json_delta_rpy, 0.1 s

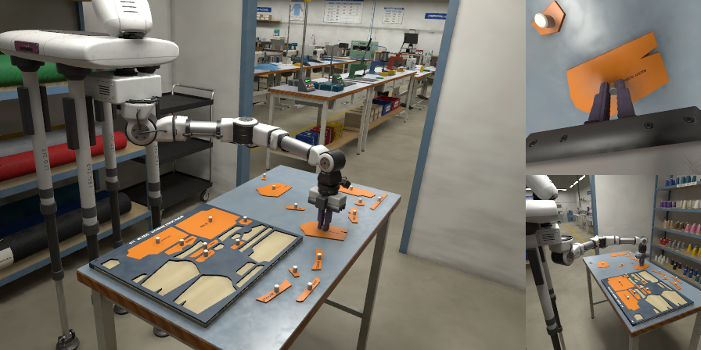R 891 152 19, 0 -1 -100, 99 -10 0, 11. Base. Camera 1305 -954 622, -48 81 -35, 85 53 6

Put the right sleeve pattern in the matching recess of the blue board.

{"arm": {"position": {"x": -0.3, "y": -0.9, "z": 14.0}, "grip": 0.00}}
